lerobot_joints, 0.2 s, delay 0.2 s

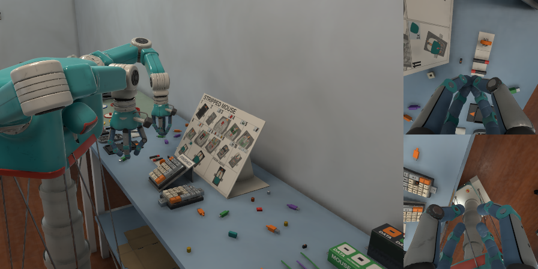R joints 105 66 -83 129 -71 81 69, 336 -185 262, 1 -1 -100, -97 -24 0, 29, tips 0 -21 123, 22 0 123, 0 21 123, -21 0 123. L joints 67 87 -76 137 -96 71 -22, 319 316 127, 3 -4 -100, 3 -100 4, 2, tips 0 8 124, 7 0 125, 0 -8 124, -8 0 124. Torso joints 437. Base. Camera 660 -1132 702, -11 92 -37, 99 12 1
{"right_j1.pos": 104.7, "right_j2.pos": 65.8, "right_j3.pos": -83.2, "right_j4.pos": 129.0, "right_j5.pos": -70.7, "right_j6.pos": 80.6, "right_j7.pos": 68.7, "right_grip.pos": 23, "right_thumb_x.pos": 0.0, "right_thumb_y.pos": -21.3, "right_thumb_z.pos": 123.2, "right_index_x.pos": 21.6, "right_index_y.pos": 0.0, "right_index_z.pos": 122.9, "right_middle_x.pos": 0.0, "right_middle_y.pos": 21.2, "right_middle_z.pos": 123.3, "right_ring_x.pos": -21.1, "right_ring_y.pos": 0.0, "right_ring_z.pos": 123.1, "left_j1.pos": 67.1, "left_j2.pos": 87.1, "left_j3.pos": -76.3, "left_j4.pos": 137.1, "left_j5.pos": -96.2, "left_j6.pos": 71.4, "left_j7.pos": -22.2, "left_grip.pos": 2, "left_thumb_x.pos": 0.0, "left_thumb_y.pos": 7.9, "left_thumb_z.pos": 124.1, "left_index_x.pos": 7.0, "left_index_y.pos": 0.0, "left_index_z.pos": 124.5, "left_middle_x.pos": 0.0, "left_middle_y.pos": -8.0, "left_middle_z.pos": 124.0, "left_ring_x.pos": -7.6, "left_ring_y.pos": 0.0, "left_ring_z.pos": 124.0, "t1.pos": 437.2, "forward.pos": 0.0, "left.pos": 0.0, "turn_left.pos": 0.0}

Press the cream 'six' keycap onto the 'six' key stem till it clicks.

{"right_j1.pos": 104.7, "right_j2.pos": 65.8, "right_j3.pos": -83.2, "right_j4.pos": 129.0, "right_j5.pos": -70.7, "right_j6.pos": 80.6, "right_j7.pos": 68.7, "right_grip.pos": 23, "right_thumb_x.pos": 0.0, "right_thumb_y.pos": -20.8, "right_thumb_z.pos": 123.2, "right_index_x.pos": 21.3, "right_index_y.pos": 0.0, "right_index_z.pos": 122.8, "right_middle_x.pos": 0.0, "right_middle_y.pos": 21.9, "right_middle_z.pos": 122.9, "right_ring_x.pos": -21.0, "right_ring_y.pos": 0.0, "right_ring_z.pos": 123.1, "left_j1.pos": 59.9, "left_j2.pos": 109.4, "left_j3.pos": -74.8, "left_j4.pos": 133.4, "left_j5.pos": -83.9, "left_j6.pos": 54.1, "left_j7.pos": -18.7, "left_grip.pos": 4, "left_thumb_x.pos": 0.0, "left_thumb_y.pos": 9.3, "left_thumb_z.pos": 123.2, "left_index_x.pos": 9.5, "left_index_y.pos": 0.0, "left_index_z.pos": 122.8, "left_middle_x.pos": 0.0, "left_middle_y.pos": -9.4, "left_middle_z.pos": 123.1, "left_ring_x.pos": -9.0, "left_ring_y.pos": 0.0, "left_ring_z.pos": 123.1, "t1.pos": 437.2, "forward.pos": 0.0, "left.pos": 0.0, "turn_left.pos": 0.0}
